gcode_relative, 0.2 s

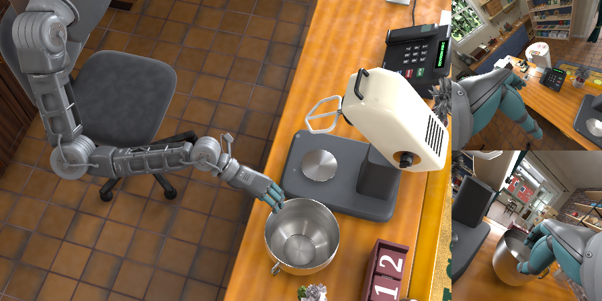R 652 -386 191, 42 -10 -90, 88 -21 43, 44, tips 15 17 124, 21 76 125, 4 76 125, -13 76 121. L 602 110 664, 5 -23 -97, -55 -82 17, 96, tips 15 12 123, 21 -106 124, 4 -106 125, -13 -107 122. Camera 789 -991 1593, -18 45 -87, 96 27 -6

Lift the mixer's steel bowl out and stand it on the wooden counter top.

T1 G91 G1 X-20.1 Y5.5 Z23.4 A0.3 B0.3 C0.5 S43.8
